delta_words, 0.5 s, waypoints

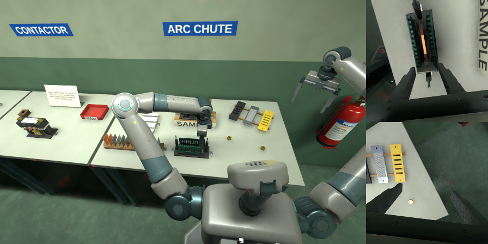R 613 646 696, 0 100 0, 73 0 -68, 128. L 63 808 604, 0 100 0, 15 0 99, 60. Base. Camera 923, -4 73 68, 100 6 0

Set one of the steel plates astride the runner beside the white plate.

R left 1 tipaway 0 L left 186 up 15 away 27 ccw 1 open 6 B500500500
